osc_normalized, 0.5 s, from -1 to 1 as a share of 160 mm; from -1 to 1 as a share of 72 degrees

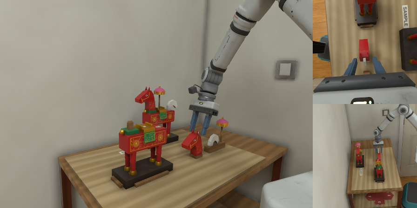R 561 64 941, -9 30 -95, 96 29 0, 47. Camera -80 515 1177, 91 -38 -17, -38 -92 2

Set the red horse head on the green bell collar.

[-0.024, 0.078, -0.249, 0.000, 0.002, 0.000, 0.27]
